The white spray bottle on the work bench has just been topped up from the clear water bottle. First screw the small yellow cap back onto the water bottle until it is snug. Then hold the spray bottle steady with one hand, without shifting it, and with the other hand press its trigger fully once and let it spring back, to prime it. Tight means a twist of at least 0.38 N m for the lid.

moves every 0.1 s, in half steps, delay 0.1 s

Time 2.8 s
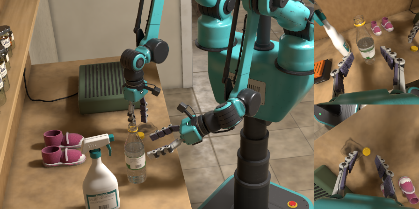C532 R467764641501600500446501416056e504623680 L482746580410544507507500600084e569638613

R502494502
hold
hold
R502500502 L498498502
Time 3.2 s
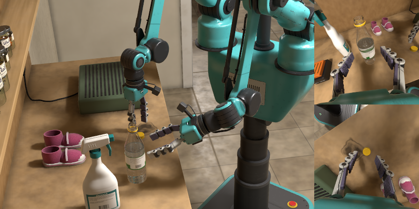C532 R467763641501600500446500416056e504622681 L482746580410544507507500600084e569638613

R502512502 L480508503
R502524500498500502500 L458518506
R502538500 L438530507498502500500
R504542500 L430534508
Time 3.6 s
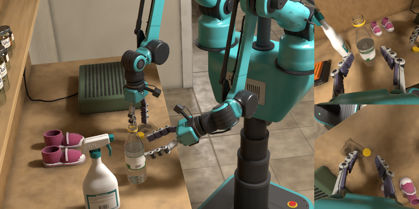C532 R467766641500600500446500416056e503624680 L478748580410544507508500600084e567640613

R504540500 L436530505
R504532500500500500490 L448524505
R502520500 L466514504
R502510502500500500460 L480506503500500502490
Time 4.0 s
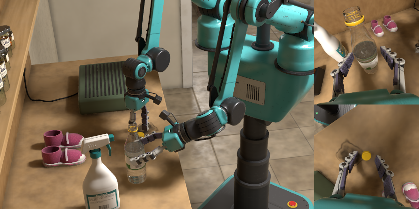C532 R468773640500600499446499416056e500629676 L467753581411544507509500600084e561646614

R502502502500500500460 L492500502
R502500502500500500460
R502498502500500500490
R502496500500498500490 L502498502500498500483
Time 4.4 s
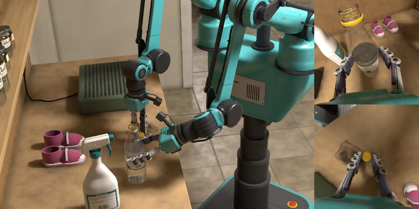C532 R468774641500600499446499416030e499630675 L465754581410543507508500600074e559648614

R502480498500492500490
R502460494500484500500
R501426488500470500500 L502496502500500500493
R503398480500458500500
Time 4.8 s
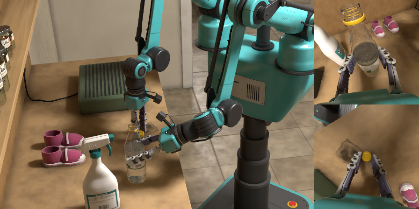C532 R468770640500600500450500413030e500629676 L465754581410543507508500600061e559648614

R503382472500450502500
R502376464500446502500
R502378456498446502500
R501380448498444500500
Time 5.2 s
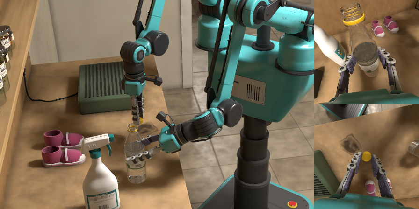C532 R468752635500600500477500403030e509617684 L465754581410543507508500600060e559648614

R501386440498444500500
R500390432498446500500
R500396424498446500500
R500402416500446500500
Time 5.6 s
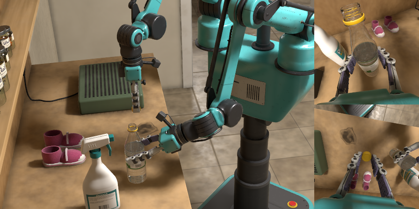C532 R467733625500600500508500400030e517610690 L465754581410543507508500600060e559648614

R499412406500446500500
R501422398498446500500
R500436390498446500500
R500450384498444500500
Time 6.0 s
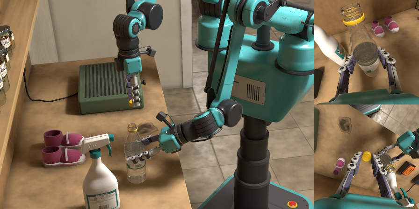C532 R467719609500600500539500408030e520610688 L465754581410543507508500600060e559648614

R499470378498444500500
R500488380498448500500
R501502400498456500500
R502508428498468500500
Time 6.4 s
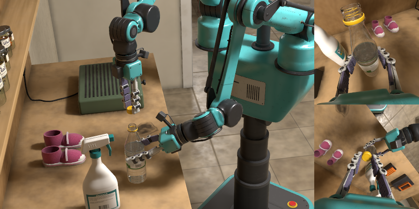C532 R466714589501600501565500424030e518617678 L465754581410543507508500600060e559648614

R502514460
R501514484
R500510498498498502500
R500504502
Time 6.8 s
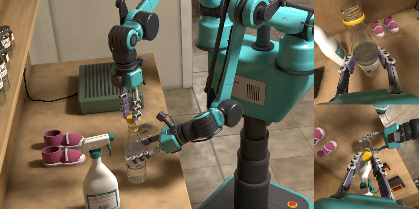C532 R466717581501600500573499432030e516623671 L465754581410543507508500600060e559648614

hold
hold
hold
hold
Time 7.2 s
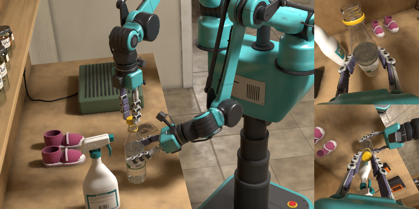C532 R466717581500600500573500432030e516623671 L465754581410543507508500600060e559648614

R502496504
hold
L502496504
hold
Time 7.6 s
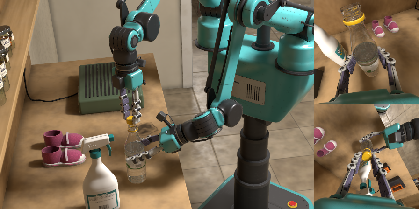C532 R466717581500600500573500432030e516623671 L465754581410543507508500600060e559648614

hold
R502498504
R502502504
R502506504
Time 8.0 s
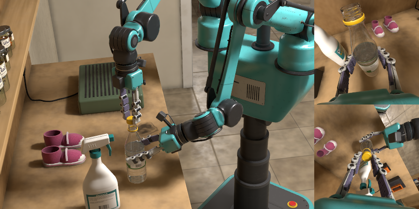C532 R467717581500600500573500432030e516623671 L465754581410543507508500600060e559648614

R502508504
R502510504
R502512502
R502512502
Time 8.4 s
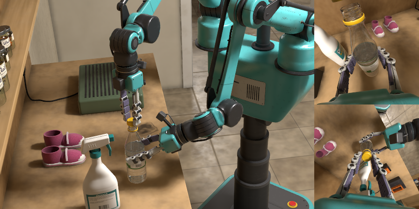C532 R467719582500600500573500432030e516623671 L465754582410543507508500600060e559648614

R502512502
R502510502
R502496502
R500496502
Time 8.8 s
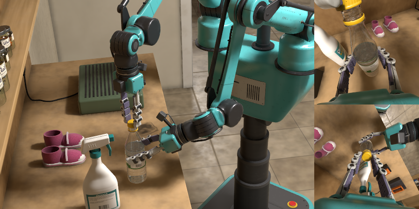C532 R467721582500600500573500432030e516624671 L465754582410543507508501600060e559648614

hold
hold
hold
hold
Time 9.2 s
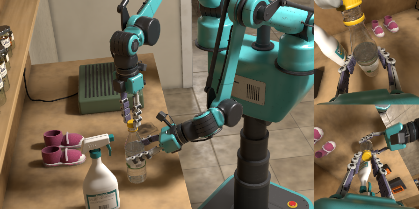C532 R467721582500600500573500432030e516624671 L465754581410544507508500600060e559648614

hold
R500500502500506500500
R498502502500512500500
R498504500500520500500
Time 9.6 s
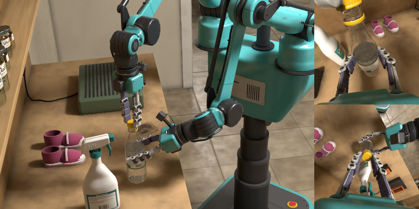C532 R467721582500600500572500431030e516624671 L465754582410544507508500600060e559648614

R500502500500528500500
R502498500500534500500
R504496502498536500500
R504498502498536500500
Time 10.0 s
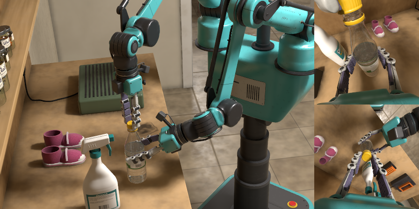C532 R466722581500600500560500420030e515624670 L465754581410544507508500600060e559648614

R504500504500536500500
R502500504500536500500
R502500506500534500500
R500500506500534500500
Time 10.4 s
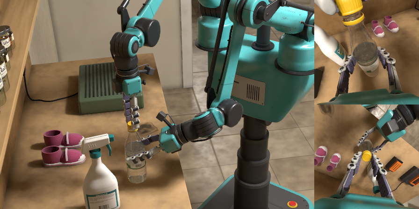C532 R467722582500600499542499409030e515624670 L465754582410543507508500600060e559648614

R498500504500536500500
R498500502500536500500
R498500500502536500500
R500500500502530500500
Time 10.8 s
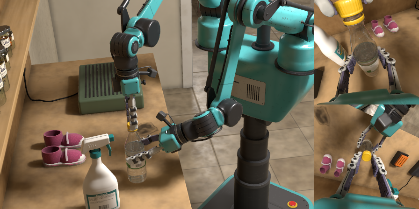C532 R467722582500600499523499403030e515624670 L465754582410544507508501600060e559648614

R500498500500524502500
R502498502500514502500
hold
hold
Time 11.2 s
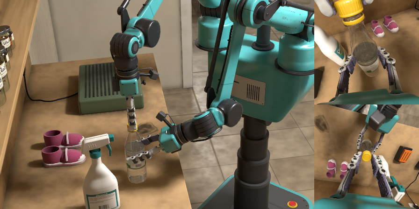C532 R467722582500600499510499400030e515624670 L465754582410544507508500600060e559648614

hold
R500498502500508500500
R500500502500524500500
R500500502500550500500
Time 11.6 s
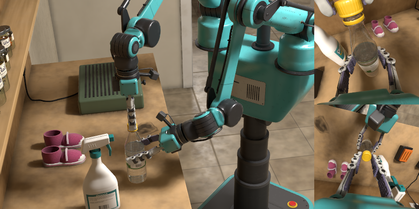C532 R467722582500600499507499400030e515624670 L465754582410544507508500600060e559648614

R500498502500582500500
R500498502500608500500
R500498502500622500500
R500500502500626500500
